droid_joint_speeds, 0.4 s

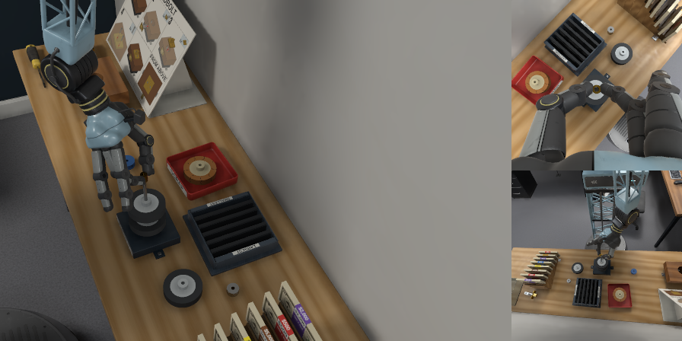R joints -5 45 12 140 65 -42 91, 524 -7 1018, 33 -42 -84, -79 -62 0, 9, tips 0 -18 175, 30 102 174, 0 15 177, -30 100 174. Torso joints 744. Camera 297 -812 1944, 37 57 -74, 89 -45 9

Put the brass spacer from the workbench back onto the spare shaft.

[0.01, 0.29, 0.00, -0.09, -0.21, -0.13, 0.21, 1.00, 0.000, 0.000, 0.000, 0.000, 0.000, 0.000, 0.000, 0.000, 0.000, 0.000, 0.000, 0.000, 0.000]
